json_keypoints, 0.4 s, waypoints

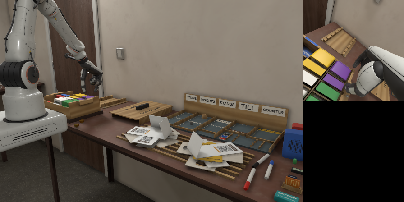R 562 250 169, -14 0 -99, 99 5 -14, 42, tips 21 23 177, 21 110 178, 9 62 106, -14 57 94, -30 55 84. Base. Camera -318 -1016 470, 74 63 -25, 64 -76 -2
{"arm": {"points": [578.4, 249.7, 287.9, 531.1, 248.2, 173.3, 592.6, 251.2, 164.7], "thumb": [21.4, 22.5, 176.6], "index": [21.5, 110.2, 177.8], "middle": [8.9, 61.7, 105.6], "ring": [-13.9, 57.0, 93.8], "little": [-30.1, 55.0, 84.2]}, "base": [0.0, 0.0, 0.000]}

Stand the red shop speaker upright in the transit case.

{"arm": {"points": [599.6, 202.0, 289.1, 554.7, 199.6, 173.6, 616.6, 203.2, 166.3], "thumb": [21.3, 22.9, 176.6], "index": [21.4, 110.0, 177.8], "middle": [8.9, 61.7, 105.7], "ring": [-14.1, 57.7, 93.2], "little": [-29.7, 55.2, 83.4]}}
